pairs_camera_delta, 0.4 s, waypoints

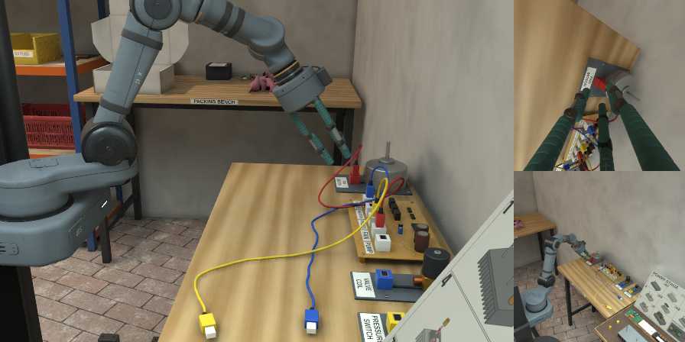R 183 -42 1101, 56 80 23, 46 -52 72, 39. Base. Camera 406, 1 -94 -34

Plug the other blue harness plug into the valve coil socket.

position x=-46 y=-45 z=-58 rotation rx=-9.1 ry=-13.5 rz=+7.3 | base forward=+0 left=+0 turn_left=+0.0
